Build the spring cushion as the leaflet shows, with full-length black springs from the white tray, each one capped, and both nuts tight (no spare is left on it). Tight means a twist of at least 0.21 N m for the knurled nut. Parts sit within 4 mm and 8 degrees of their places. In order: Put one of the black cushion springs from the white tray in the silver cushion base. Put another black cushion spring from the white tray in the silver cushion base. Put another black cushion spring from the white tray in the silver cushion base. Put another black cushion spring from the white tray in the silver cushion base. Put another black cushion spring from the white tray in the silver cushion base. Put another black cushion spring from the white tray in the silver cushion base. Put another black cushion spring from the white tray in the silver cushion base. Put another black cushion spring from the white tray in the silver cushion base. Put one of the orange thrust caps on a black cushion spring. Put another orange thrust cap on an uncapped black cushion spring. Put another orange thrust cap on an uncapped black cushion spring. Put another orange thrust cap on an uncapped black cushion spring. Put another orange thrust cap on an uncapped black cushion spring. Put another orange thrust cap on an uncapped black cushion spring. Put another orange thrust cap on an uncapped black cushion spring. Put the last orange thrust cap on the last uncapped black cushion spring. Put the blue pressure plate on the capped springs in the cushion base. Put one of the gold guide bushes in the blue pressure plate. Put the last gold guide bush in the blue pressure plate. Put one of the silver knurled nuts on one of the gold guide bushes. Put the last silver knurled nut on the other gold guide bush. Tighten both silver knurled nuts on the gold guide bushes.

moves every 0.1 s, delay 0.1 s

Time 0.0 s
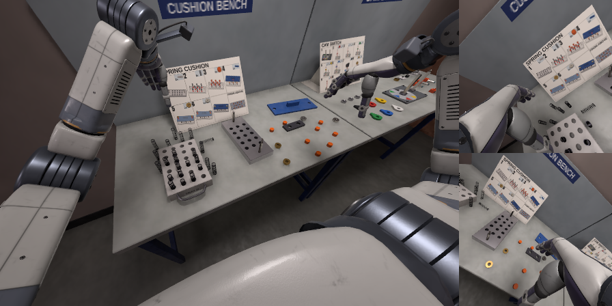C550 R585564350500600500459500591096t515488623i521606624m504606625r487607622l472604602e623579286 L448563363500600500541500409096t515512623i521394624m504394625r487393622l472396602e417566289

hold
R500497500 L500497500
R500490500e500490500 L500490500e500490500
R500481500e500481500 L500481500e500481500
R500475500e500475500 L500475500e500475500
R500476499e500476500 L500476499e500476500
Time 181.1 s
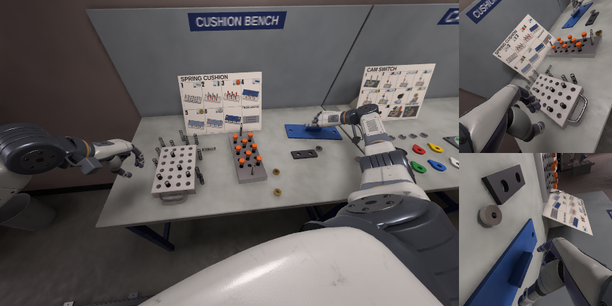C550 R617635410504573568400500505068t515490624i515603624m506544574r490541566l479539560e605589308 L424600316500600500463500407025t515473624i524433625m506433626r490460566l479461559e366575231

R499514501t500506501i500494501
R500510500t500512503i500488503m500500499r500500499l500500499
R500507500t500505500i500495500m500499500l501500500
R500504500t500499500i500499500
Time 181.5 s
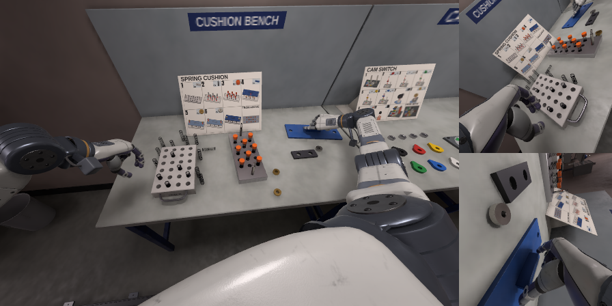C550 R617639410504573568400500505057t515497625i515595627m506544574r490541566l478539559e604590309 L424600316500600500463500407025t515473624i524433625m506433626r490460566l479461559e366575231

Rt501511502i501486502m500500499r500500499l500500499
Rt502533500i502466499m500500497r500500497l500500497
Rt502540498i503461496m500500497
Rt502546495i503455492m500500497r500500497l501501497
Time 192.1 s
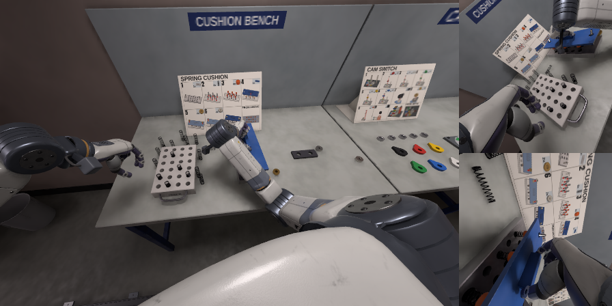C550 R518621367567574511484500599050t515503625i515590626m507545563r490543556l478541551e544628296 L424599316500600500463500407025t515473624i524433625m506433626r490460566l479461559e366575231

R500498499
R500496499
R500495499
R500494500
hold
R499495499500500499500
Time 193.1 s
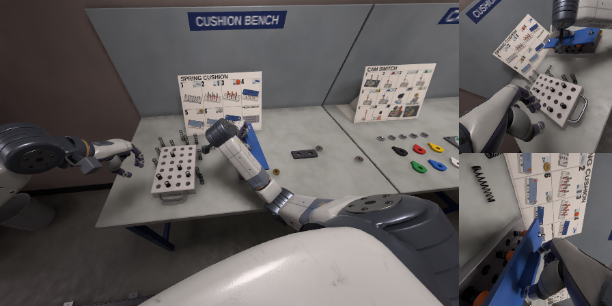C550 R518620367567573511484500599050t515503625i516590627m507545563r490543556l478541551e544628296 L424599316500600500463500407025t515473624i524433625m506433626r490460566l479461559e366575231

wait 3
R498499499
R499501499
R499502499
R500501499
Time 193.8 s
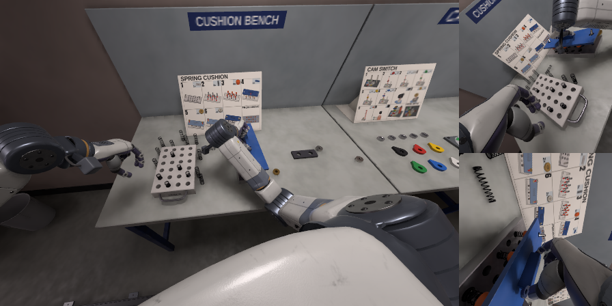C550 R518620367567573511484500599050t515503625i516590627m507545563r490543556l478541551e544628296 L424599316500600500463500407025t515473624i524433625m506433626r490460566l479461559e366575231

R499501499
hold
hold
R500498500500500500500t502544494
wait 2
R500498499
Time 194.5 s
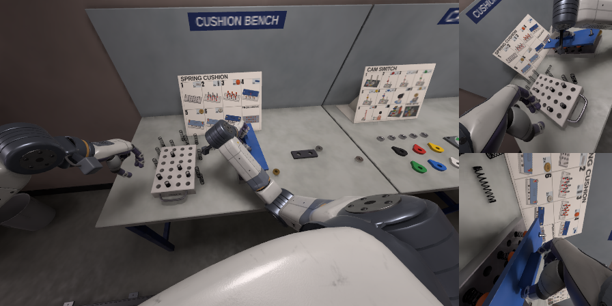C550 R518621367567573511484500599050t515502625i516590627m507545563r490543556l478541551e544628296 L424599316500600500463500407025t515473624i524433625m506433626r490460566l479461559e366575231

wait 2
R500501499t501534497i502465496
Rt500511501i500488501
Rt500499500i500501500
R500501500t500497500i500503500
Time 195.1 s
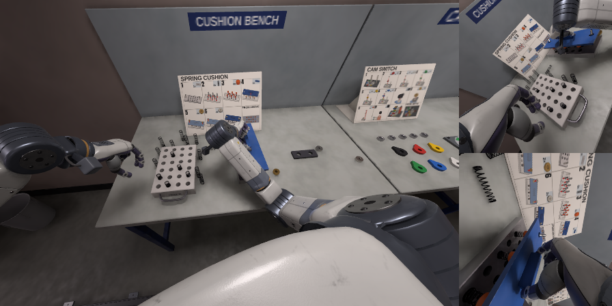C550 R518621367567573511484499599051t515501625i515591626m507545563r490543556l478541551e544628296 L424599316500600500463500407025t515473624i524433625m506433626r490460566l479461559e366575231

Rt500496500i500503500
hold
Rt500499500
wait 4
R500489500
R500477500
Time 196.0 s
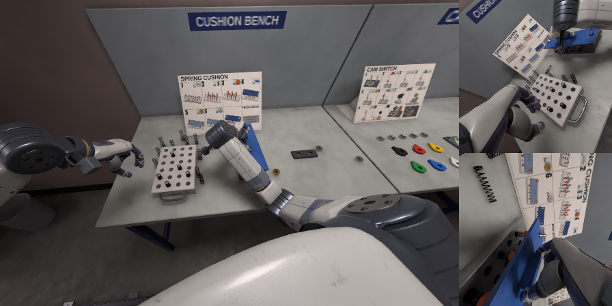C550 R518620367568573511484500599057t515498625i515595626m507545563r490543556l478541551e544628296 L424599316500600500463500407025t515473624i524433625m506433626r490460566l479461559e366575231

R500467501
R500467500t501498500i500503500m500499505r500500503l501498502
R500478500t501496499i500504499m500499506r500500504l501498505
R500490500499501500500t500496499i499504499m500500507r500499504l501498505
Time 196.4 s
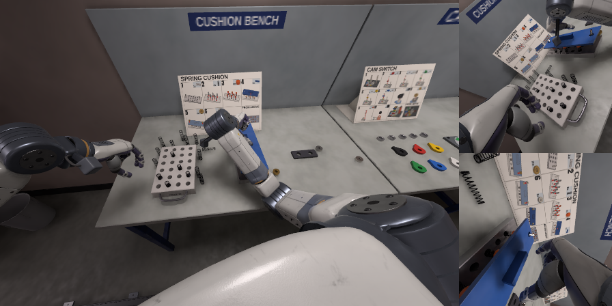C550 R518609367567573511484499599060t515496625i515598626m507543567r490543559l479540553e541624302 L424599316500600500463500407025t515473624i524433625m506433626r490460566l479461559e366575231

Ri500503499m500500506r501496505
Rm500500505r500498505l500500502
Rt500499500i500501500r500498503l500500502
Rr500500502 B500501496
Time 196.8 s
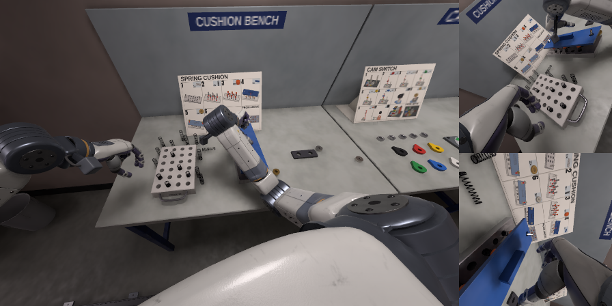C550 R518608367567573510485500599064t515493624i515601625m506543573r490540564l478539557e540624303 L424599316500600500463500407025t515473624i524433625m506433626r490460566l479461559e366575231

Rm500500501r500500502l500500502 B501503483
B502507465
B503510448
B504513437
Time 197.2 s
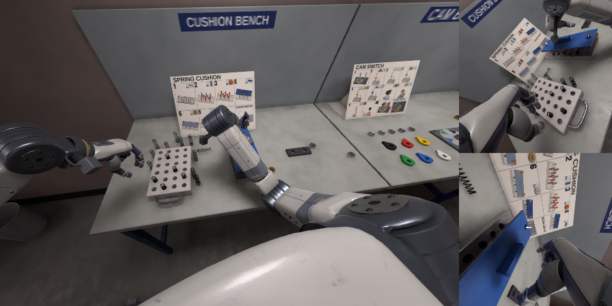C550 R518608367567573510485500599065t515493624i515601625m506543574r490540566l478539559e540624303 L424599316500600500463500407025t515473624i524433625m506433626r490460566l479461559e366575232

B503513434
B502513436
B501511447
B501508462
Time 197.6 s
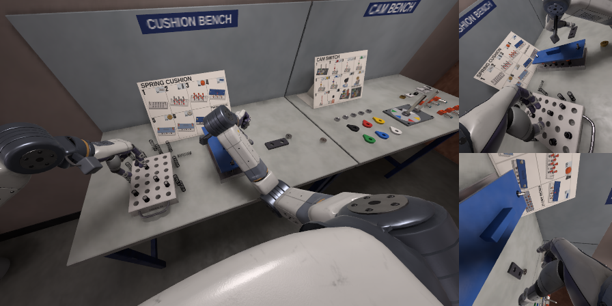C550 R518609367567573510485500599065t515493624i515601625m506543574r490540566l478539559e540624302 L424599316500600500463500407025t515473624i524433625m506433626r490460566l479461559e366575231

B501503482
R499500500
hold
hold
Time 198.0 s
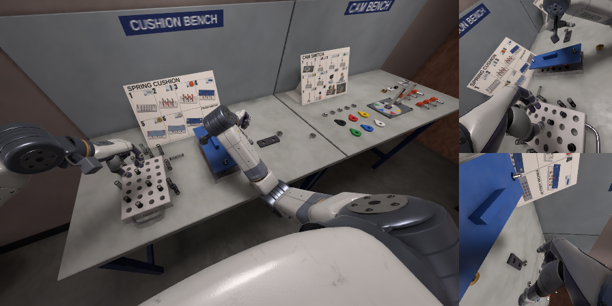C550 R518609367567573510485500599065t515493624i515601625m506543574r490540566l478539559e540624302 L424599316500600500463500407025t515473624i524433625m506433626r490460566l479461559e366575231

hold
hold
hold
Rt500499500i501501500m500500502
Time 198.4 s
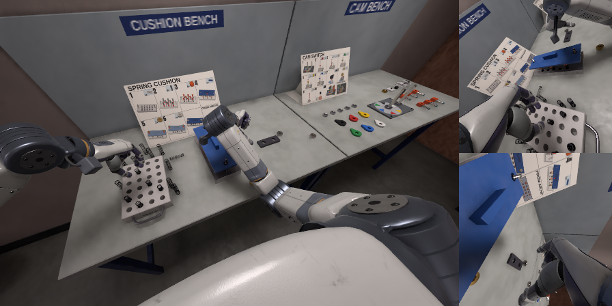C550 R518608367567573510485500599065t515493624i515601625m506543574r490540566l478539559e540624302 L424599316500600500463500407025t515473624i524433625m506433626r490460566l479461559e366575231

Rt500498500i503502500m499503518
Rt500497499i506504499m498519539
Rt500496499i507504499m499552546
Rm501554531
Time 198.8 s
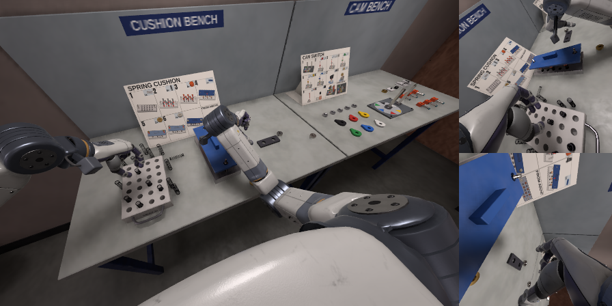C550 R518608367567573510485500599078t515489623i521602625m504563615r490540566l478539559e540624303 L424599316500600500463500407025t515473624i524433625m506433626r490460566l479461559e366575231

Ri503504499m502542510
Rm501519500
hold
hold
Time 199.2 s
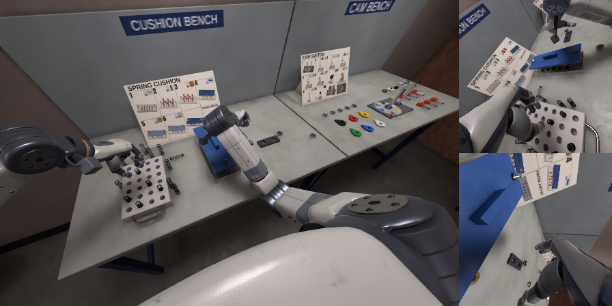C550 R518608367567573510485500599096t515488623i524606624m506606626r490540566l478539559e540624303 L424599316500600500463500407025t515473624i524433625m506433626r490460566l479461559e366575231

R501507497499500506500t500514501i500490501m500490500 L489499485
R503514493498500511500t500516501i500488501m500488500 L478498469
R504520489498500516500t500514501i500487501m500489500 L467497454
R504520487498500518500t500512500i500489500m500488500 L465497450
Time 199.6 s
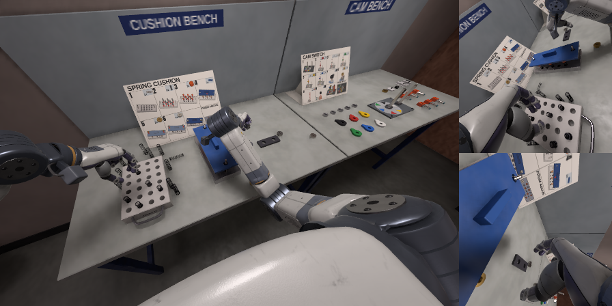C550 R518613365558581509485500599076t515503624i524593626m506595625r490540566l478539559e541627298 L417599307500600500463500407025t515473624i524433625m506433626r490460566l479461559e363572218

R505524488497500520500t500513500i500489500m500488500 L466500454
R505525489497499520500t500512500i500490500m500488500 L472503462499499500500
R505527490497499520500t500509500i500489500m500488500 L483503477
R505526489497500520500t500502500i500496500m500495500e514512471
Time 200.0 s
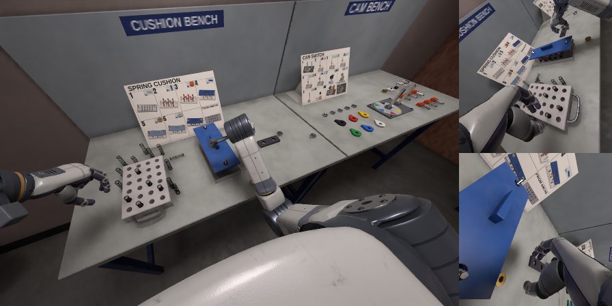C550 R519623361536593506484500599048t515517625i524580626m506580626r490540566l478539559e542632286 L406599292500600500464500407025t515473624i524433625m506433626r490460566l479461559e362564197

R506527489496500520500t500502500i500495500m500495500e522510473
R506526490497500519500t500502499i500497499m500498499e528508475
R505524491497500517500t501512498i500492499m500493498r500501498l501500499e529506476
R504520491498500514500t500504499i500497499m500497499r500500499l501500500e528503480
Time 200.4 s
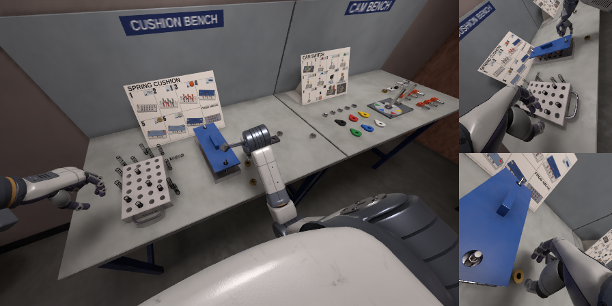C550 R520633356511599502484500599037t515521624i524573625m506574625r490540566l478539559e551636276 L406599292500600500464500407025t515473624i524433625m506433626r490460566l479461559e362564196

R503516493498500511500t501510498i500494499m500494499r500500498l501501499e524501485
R502513495499500508500t499494501i500503500m500502501r500500501l500500501e519501489
R501507498
Ri500504501
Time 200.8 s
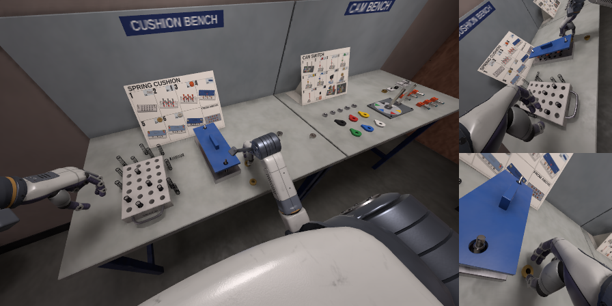C550 R520638354500600500484500599036t515522624i524573625m506573625r490540566l479539559e559636272 L406599292500600500464500407025t515473624i524433625m506433626r490460566l479461559e362564197

hold
R500500500m500501500
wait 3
R500504499e506499499
R500508499e510498497
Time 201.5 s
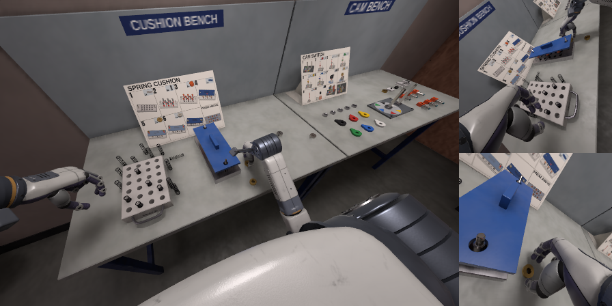C550 R520638354500600500484500599040t514519624i524574625m506574625r490540566l479539560e559636272 L406599292500600500464500407025t515473624i524433625m506433626r490460566l479461559e362564197

R501511499e510499496
R501509500t501505500i500495500m500496500e505500496
R500508500
R500505500t500505500i500495500m500496500
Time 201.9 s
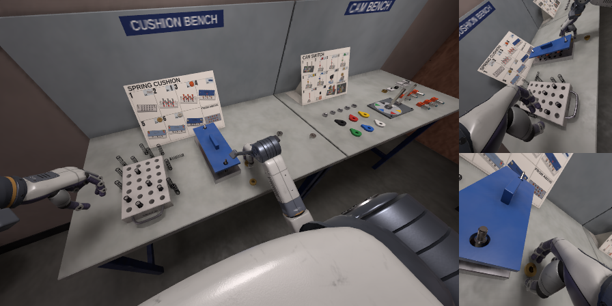C550 R520641354500600500484500599035t515521624i524571625m506572625r490540566l479539560e562636270 L406599292500600500464500407025t515473624i524433625m506433626r490460566l479461559e362564197

R500503500t500504500i500495500m500496500
R500501500t500504500i500495500m500496500
Rt500504500i500495500m500496500
Rt500499500i500499500m500496500
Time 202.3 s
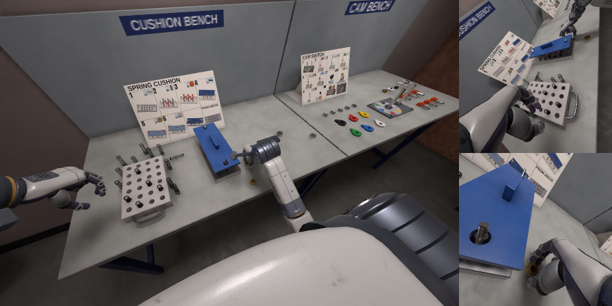C550 R520642354500600500484500599026t515526624i524566626m506567625r490540566l479539560e562636270 L406599292500600500464500407025t515473624i524433625m506433626r490460566l479461559e362564197

Rm500496500
Rt500501500i500498499m501500500
Rt501509498i499495499m500499499r500500499l500500499
Rt501511498i499495499m500499499r500500497l501500497
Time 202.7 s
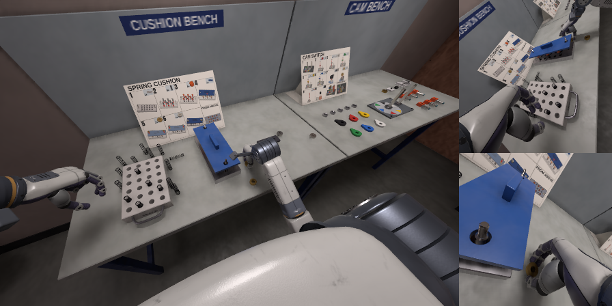C550 R520642354500600500484500599025t515525625i524565625m506565625r490540566l479539559e562636270 L406599292500600500464500407025t515473624i524433625m506433626r490460566l479461559e362564197

Rt501511498i499494499m500497499
Rm500496499r500500497l501501497
Ri499493498r500500497l501501497
Rt501510497
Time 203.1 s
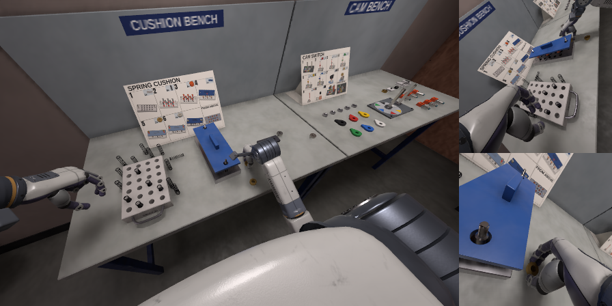C550 R520642354500600500484500599023t515527624i524565626m506565625r490540562l479540556e562636270 L406599292500600500464500407025t515473624i524433625m506433626r490460566l479461559e362564197

Rt501511497r500500497l500500498
Rl500500498
R499497500i499493498m500496498r500501497l500500498
R496483503t501512497l500501498
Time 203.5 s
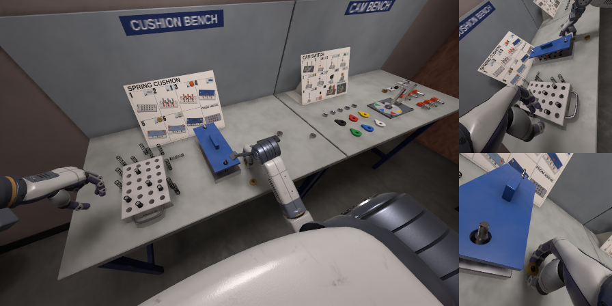C550 R520642354500600500484500599023t515527624i524565626m506565625r490540559l479540553e562636270 L406599292500600500464500407025t515473624i524433625m506433626r490460566l479461559e362564197

R492466507r500501498
R483455514t501513497i499492498m500495499
R473454521499499500500r499501499l500501499
R464459528e477479560
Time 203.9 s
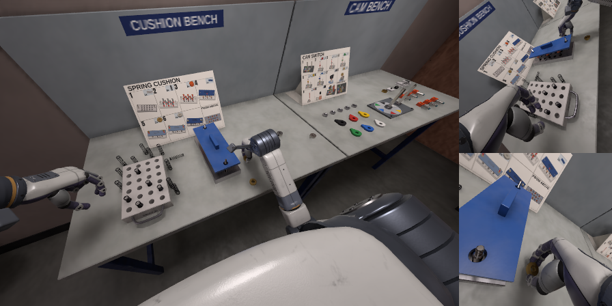C550 R516630358500600501484499599022t515527624i524565626m506565625r490541557l479541551e555633284 L406599292500600500464500407025t515473624i524433625m506433626r490460566l479461559e362564197

R460465532t501514497m500495498r499501499e477475557
R458471535t501514496r500501499e474473550
R455476536e474471546
R453480538e476469542
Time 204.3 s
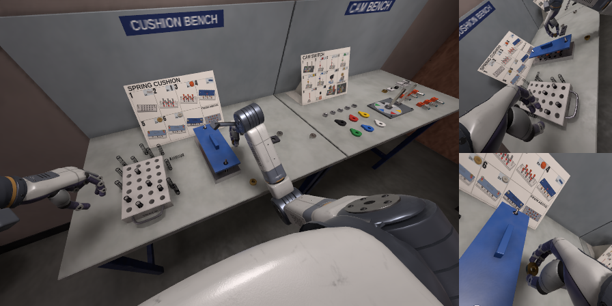C550 R501617370500600499483501599022t515528624i524565626m507565625r490542556l478542551e545623304 L406599292500600500464500407025t515473624i524433625m506433626r490460566l479461559e362564197

R453485538e480467540
R452488539e480464536
R452492538e481463533
R456496535e483464528
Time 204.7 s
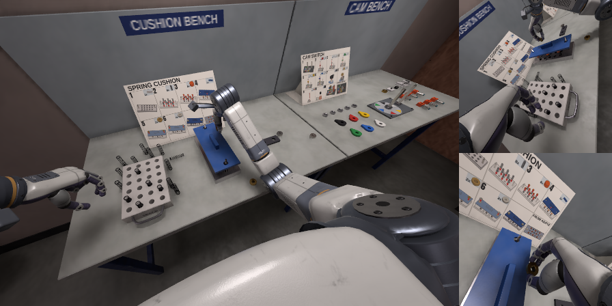C550 R483612384501600499483501599022t515528624i524565626m507565625r490543556l478542551e537609319 L406599292500600500464500407025t515473624i524433625m506433626r490460566l479461559e362564197

R462501529e487469523
R472505522e494476517
R483508515e496486509
R493507507
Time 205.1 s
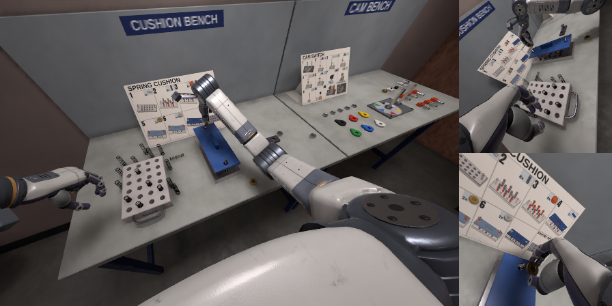C550 R470612395501600499483501599022t515528624i524565626m507565625r490543556l478542551e533599326 L406599292500600500464500407025t515473624i524433625m506433626r490460566l479461559e362564197

hold
hold
hold
R500500500
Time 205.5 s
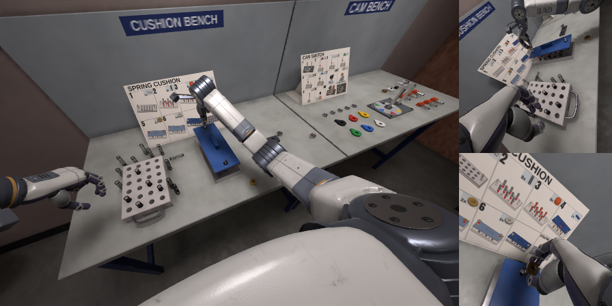C550 R469613396500600500483500599022t515528624i524565626m507565625r490543556l478542551e533599326 L406599292500600500464500407025t515473624i524433625m506433626r490460566l479461559e362564197

hold
Rt502513496m499494497
hold
hold
hold
